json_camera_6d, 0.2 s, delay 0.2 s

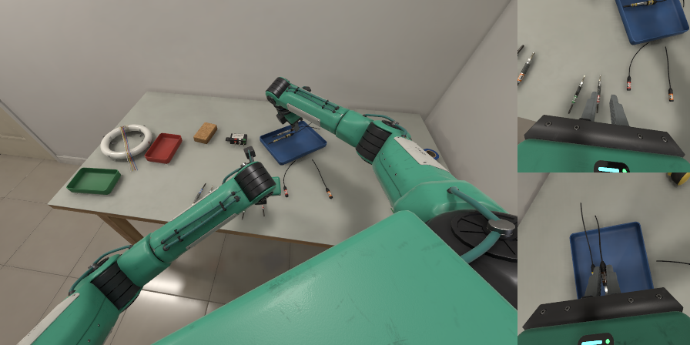R 152 -191 916, 40 41 82, 48 67 -57, 11. L 11 59 686, 9 18 98, 99 -9 -7, 24. Camera 1464, 0 -64 -77
{"right": {"position": [0.152, -0.191, 0.916], "rotation": [0.778, -0.624, -0.071, 0.483, 0.667, -0.567], "gripper": 0.011}, "left": {"position": [0.011, 0.059, 0.686], "rotation": [-0.072, -0.980, 0.186, 0.993, -0.087, -0.074], "gripper": 0.024}}

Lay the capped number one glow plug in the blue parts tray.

{"right": {"position": [0.152, -0.157, 0.956], "rotation": [0.777, -0.625, -0.074, 0.485, 0.670, -0.561], "gripper": 0.000}, "left": {"position": [0.017, 0.085, 0.706], "rotation": [-0.092, -0.983, 0.157, 0.995, -0.085, 0.051], "gripper": 0.024}}
